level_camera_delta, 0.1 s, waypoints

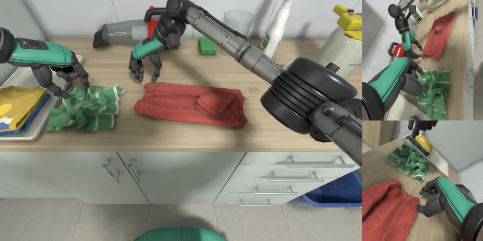R -109 362 452, -4 100 0, -100 -4 1, 28, tips 15 25 124, 21 68 125, 4 69 125, -12 70 122, -27 71 109. L -255 284 308, -6 99 9, -76 1 -65, 15, tips 15 -25 124, 15 -68 126, 6 -43 74, -10 -40 66, -21 -39 59. Base. Head 0 46. Camera 1293, 0 80 60, 100 0 0

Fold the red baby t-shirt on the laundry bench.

R501499500500501500500t500500500i500500500m500500500r500500500l500501500 L517509508502514501499t500500500i500500500m500500500r500500500l500500500 B500500500 E502500
